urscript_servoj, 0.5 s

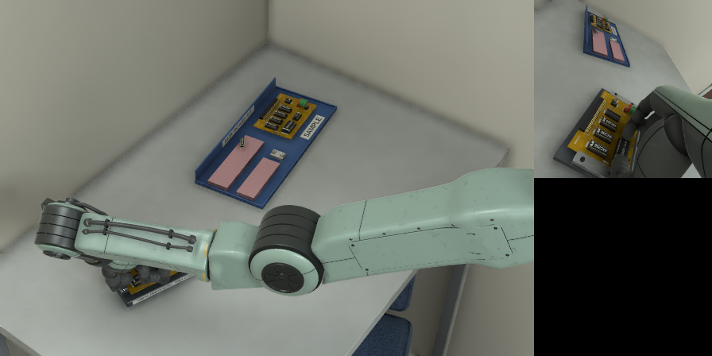R joints -25 55 33 -30 -110 132, 706 165 26, 10 -3 -99, -35 -94 -1, 14, tips 22 32 129, 24 77 131, 8 53 81, -13 50 71. Torso joints 721. Base. Camera -57 782 1193, 45 -56 -69, -78 -63 1
servoj([-0.4365, 0.9548, 0.5838, -0.5287, -1.9183, 2.3101])
rq_move(224)
set_thumb([0.022, 0.032, 0.129])
set_index([0.024, 0.077, 0.131])
set_middle([0.008, 0.053, 0.081])
set_ring([-0.013, 0.050, 0.071])
set_torso([0.721])
set_base([0.000, 0.000, 0.0000])

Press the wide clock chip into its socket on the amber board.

servoj([-0.4365, 0.9504, 0.6137, -0.5330, -1.9401, 2.2967])
rq_move(213)
set_thumb([0.022, 0.029, 0.129])
set_index([0.023, 0.083, 0.131])
set_middle([0.008, 0.053, 0.088])
set_ring([-0.013, 0.048, 0.078])
